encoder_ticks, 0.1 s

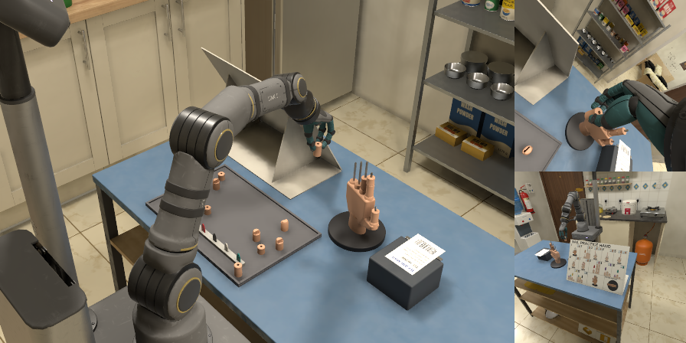R joints -16 21 4 86 -21 39 33, 575 151 238, 0 1 -100, 100 -3 0, 10, tips 12 29 105, 21 50 105, 5 53 105. Torso joints 575. Base. Camera -356 -737 1111, 52 61 -59, 76 -65 0
1872,2290,2096,3029,1804,2496,2428,10,12,29,105,21,50,105,5,53,105,575,0,0,2048

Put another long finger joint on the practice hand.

1916,2329,2065,2920,1821,2567,2423,0,13,38,102,20,45,104,5,48,103,575,0,0,2048
